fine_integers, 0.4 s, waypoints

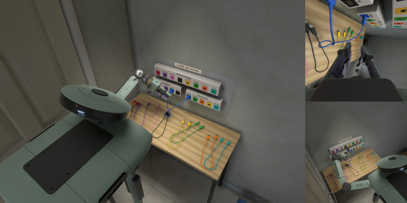R 747 106 236, 20 -79 -58, 13 -57 81, 27. Base. Camera -167 -499 1123, 59 48 -65, 59 -81 -6
74671,10642,23583,21808,2645,1498,2698,0,0,0

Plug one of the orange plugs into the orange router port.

74564,-4029,23001,25122,2485,2171,2698,21,5,-1
